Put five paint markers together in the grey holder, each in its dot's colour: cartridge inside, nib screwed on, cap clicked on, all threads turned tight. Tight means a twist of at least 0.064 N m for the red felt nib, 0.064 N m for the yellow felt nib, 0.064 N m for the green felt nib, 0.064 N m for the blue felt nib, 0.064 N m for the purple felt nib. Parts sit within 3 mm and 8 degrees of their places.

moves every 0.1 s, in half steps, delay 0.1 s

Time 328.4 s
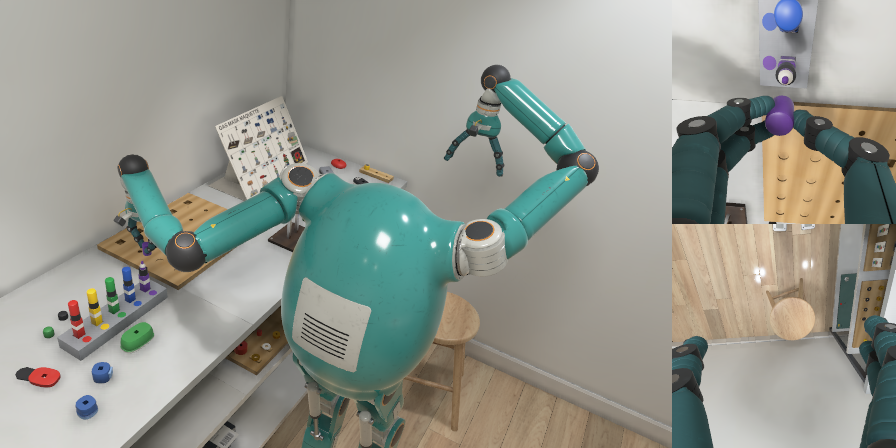C533 R613666595500600500415500553126t500425646i512574647m488574647e661642550 L391733561504600498413505550011t500514644i512484646m488487646e436694508

L490518484i500520491m500520491
L498516493
hold
hold
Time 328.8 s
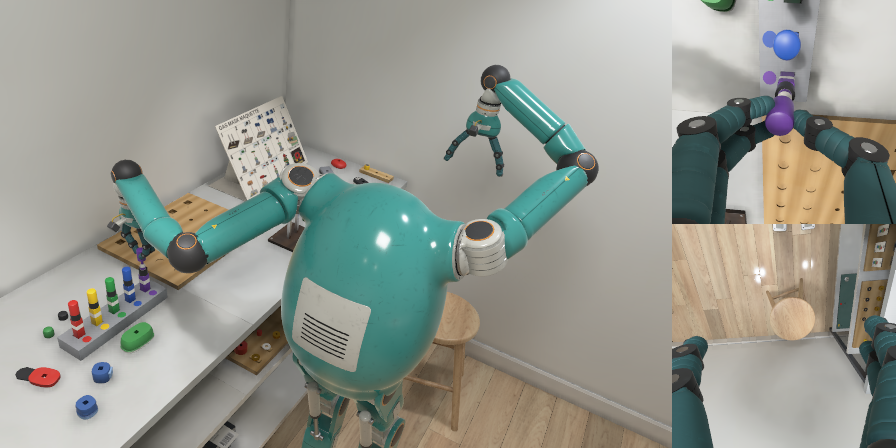C533 R613666595500600500415500553126t500425646i512574647m488574647e661642550 L390736559504600498413505550011t500514644i512485646m488487646e436694507

hold
L499504502
L498510503503500500500
L498518503
L500522500
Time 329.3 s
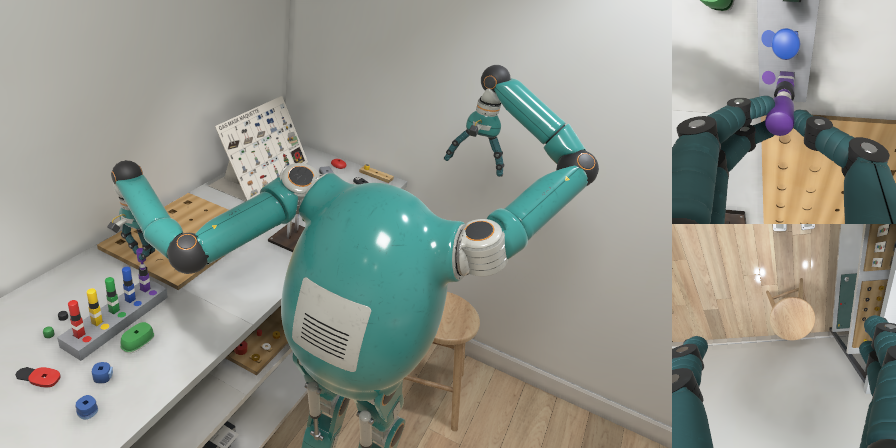C533 R613666595500600500415500553126t500425646i512574647m488574647e661642550 L390737560504600499413504550011t500514644i512485646m488487646e437696508

L500522500
L500522500
L500518500
L500514500e504516501
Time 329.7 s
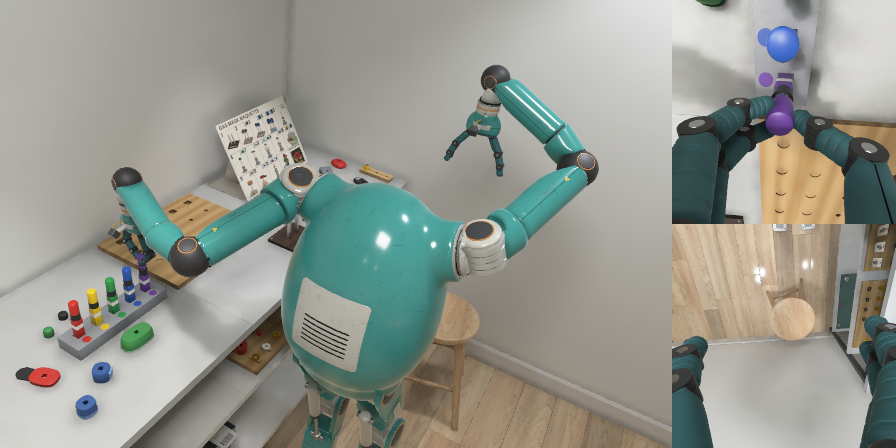C533 R613666595500600500415500553126t500425646i512574647m488574647e661642550 L390743560505600499413504550011t500514644i512485646m488487646e437698507

L500514500
L500514500
L500512500
L500514500
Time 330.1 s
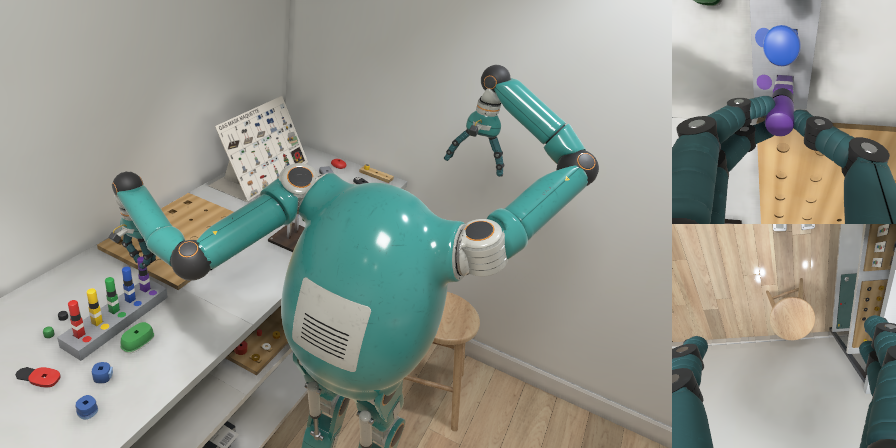C533 R613666595500600500415500553126t500425646i512574647m488574647e661642550 L390744560504600499413504550011t500514644i512485646m488487646e438700508

L498516499501500498500
hold
L500506500
L500498500
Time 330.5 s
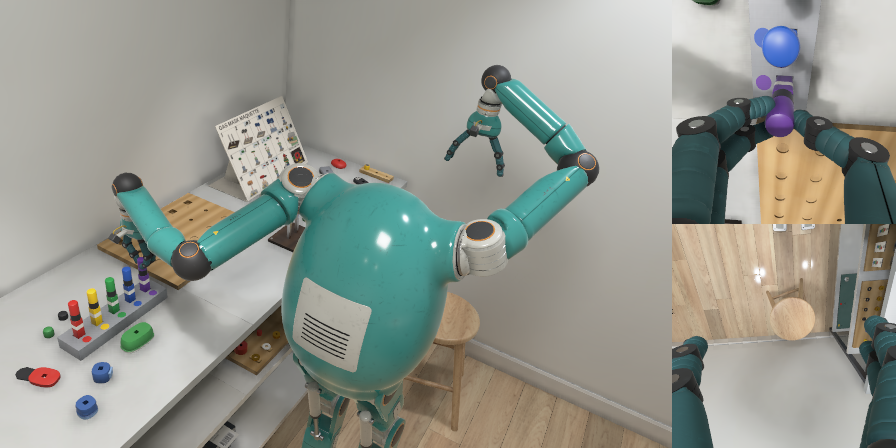C533 R614666595500600500415500553126t500425646i512574647m488574647e661642550 L390745560504600500413504550011t500514644i512485646m488487646e438700508

L500492500
L500490500
L500490500
hold
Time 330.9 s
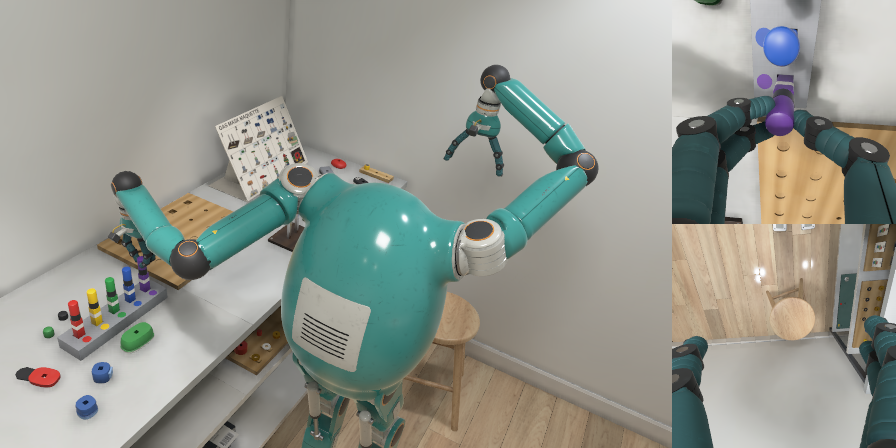C533 R613666595500600500415500553126t500425646i512574647m488574647e661642550 L390743560505600500413504550011t500514644i512485646m488487646e438699508

hold
L500500500
L500502500t500480490i500518492m500518492
L500506500t500484493i500514494m500514494
L500508500t500487495i500512496m500512496
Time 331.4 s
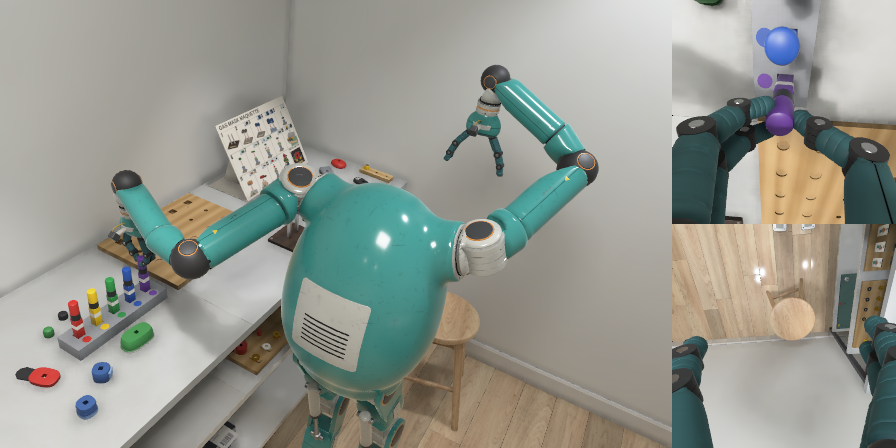C533 R613666595500600500415500553126t500425646i512574647m488574647e661642550 L389743560505600500413504550011t500514644i512485646m488487646e438699508

L500506500t500489496i500510496m500510496
Lt500490497i500509497m500508497
Lt500491497i500508497
Lt500492497m500507497
Lt500494498i500505498m500505498
Lt500498499i500502499m500502499
Lt500501500i500499500m500499500
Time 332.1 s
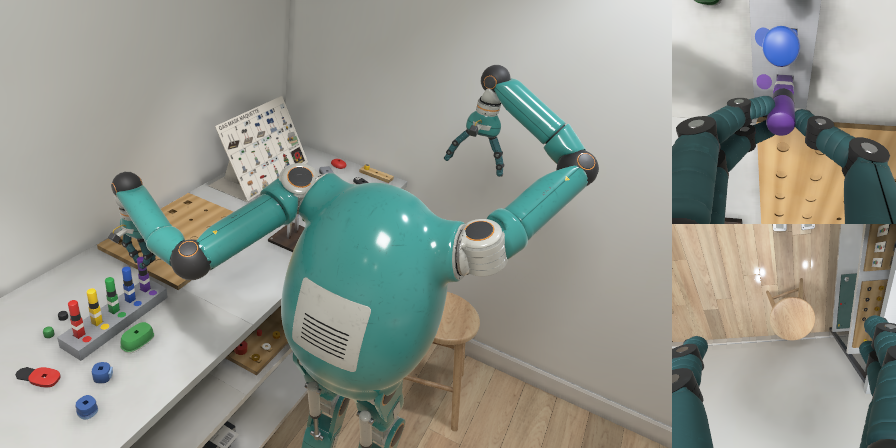C533 R613666595500600500415500553126t500425646i512574647m488574647e661642550 L389744560505600500413504550015t500517646i512483646m488485647e438700508

L500498500t500502500i500498500m500498500
Lt500503500i500497500m500497500
L500490500t500504500i500496500m500496500
L500480500t500512500i500487500m500486500
L500464500t500512500m500486500
L504450498
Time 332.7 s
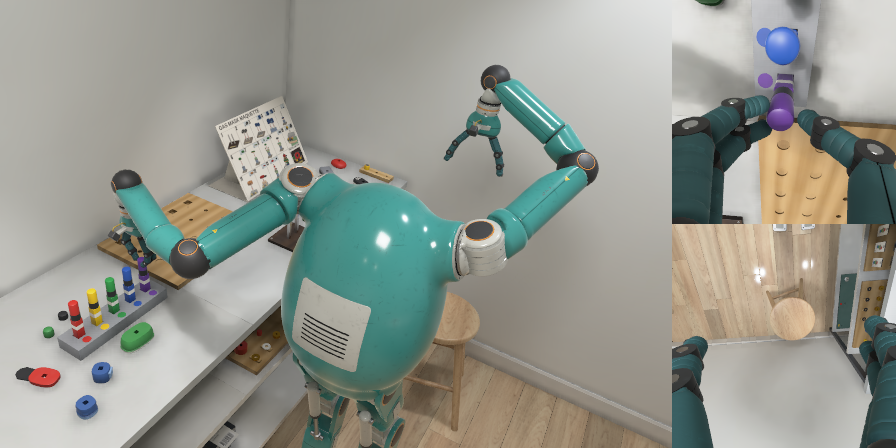C533 R613666595500600500415500553126t500425646i512574647m488574647e661642550 L389740560505600500413504550036t500527646i512473646m488475647e437697507

L519444489e504476488
L535446479e517482478
L551458469t500501500e532492467
L559470465e539504464
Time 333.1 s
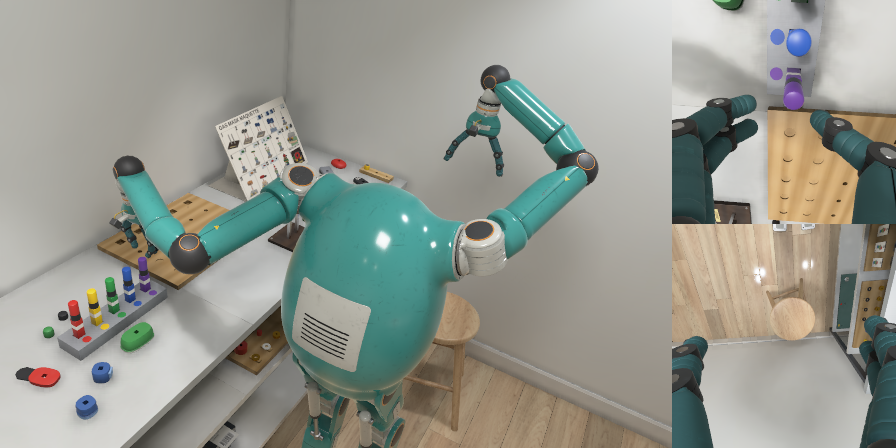C533 R613666595500600499415500553126t500425646i512574647m488574647e661642550 L395729557504600500413504550044t500531646i512469646m488470647e441693503

L549482470e535510472
L533490478e525508482
L517496488
hold
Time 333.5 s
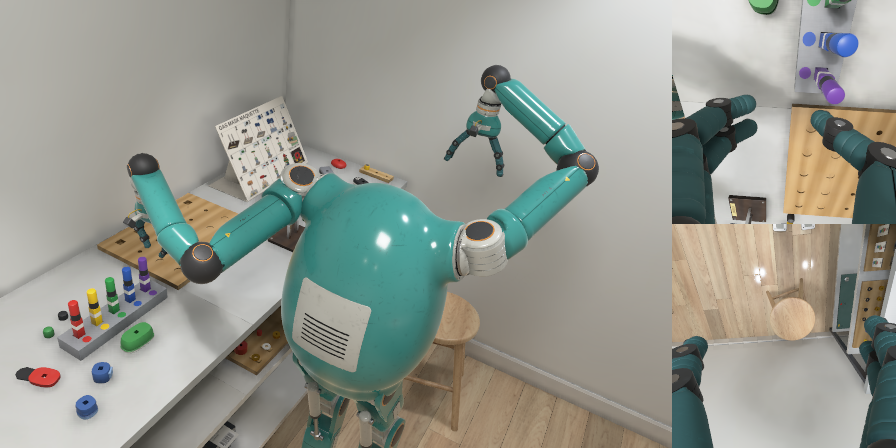C533 R613666595500600499415500553126t500425646i512574647m488574647e661642550 L404725551504600500413504550045t500532646i512469646m488469647e447694498

hold
hold
hold
hold
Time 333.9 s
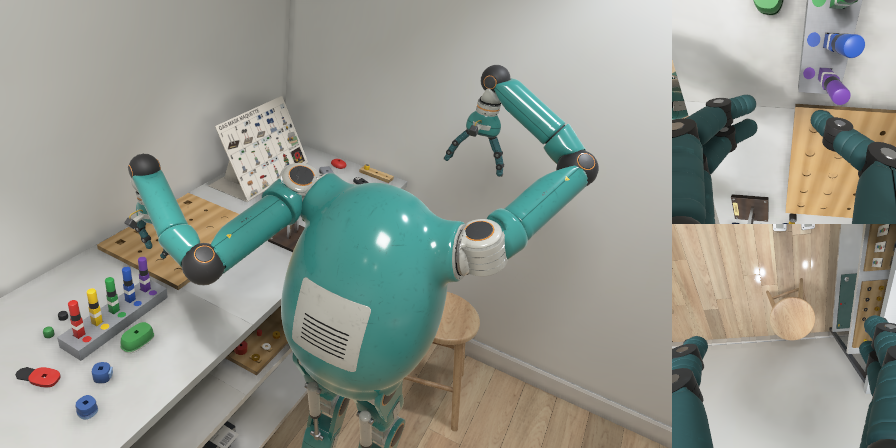C533 R613666595500600500415500553126t500425646i512574647m488574647e661642550 L405725551505600500413504550045t500532646i512469646m488469647e447694498

hold
hold
hold
hold
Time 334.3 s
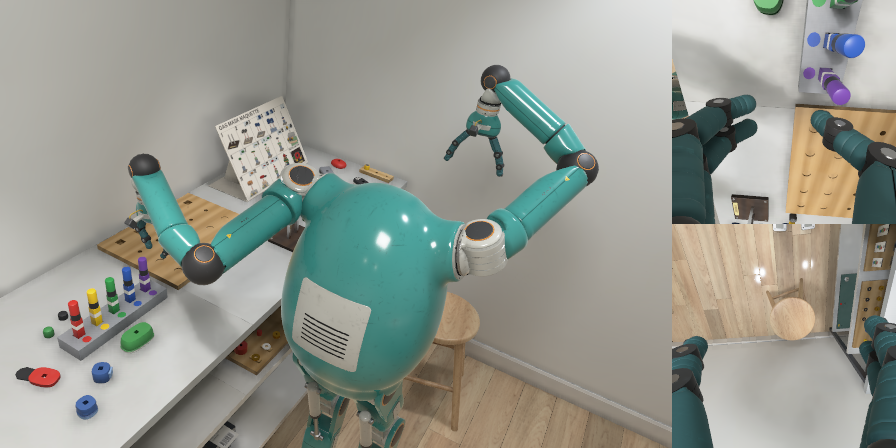C533 R613666595500600500415500553126t500425646i512574647m488574647e661642550 L405725551505600500413504550045t500532646i512469646m488469647e447694498

hold
hold
hold
hold
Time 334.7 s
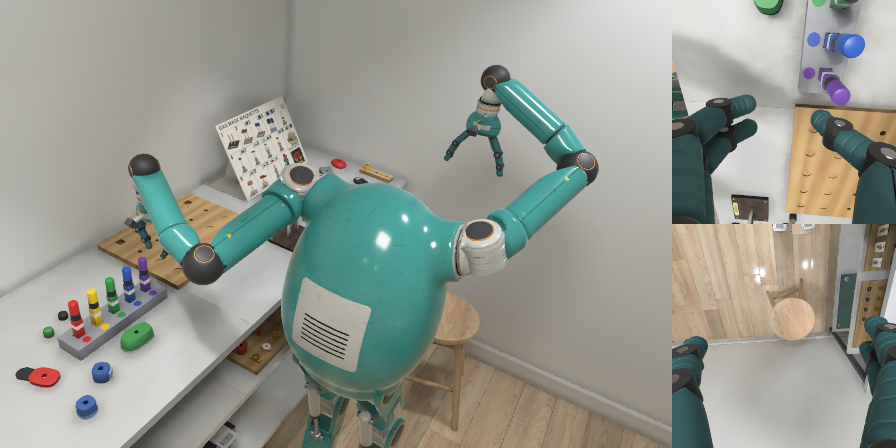C533 R613666595500600500415500553126t500425646i512574647m488574647e661642550 L405725551505600500413504550045t500532646i512469646m488469647e447694498

done
